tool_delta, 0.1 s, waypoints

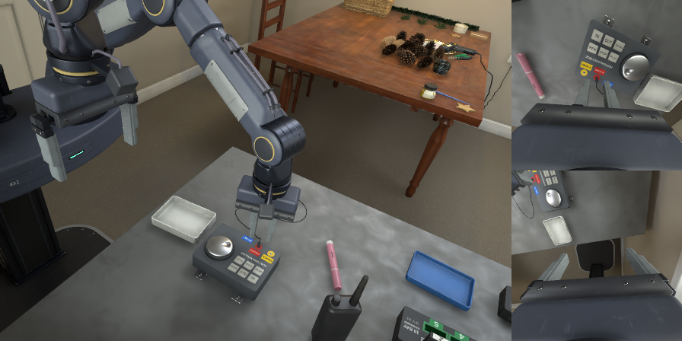R -194 326 429, 0 100 0, -56 0 -83, 110. L 77 539 495, 0 100 1, -98 0 22, 24. Camera 617, 7 61 79, 99 -12 0

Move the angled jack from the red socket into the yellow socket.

R500500500 L501499507500500497500
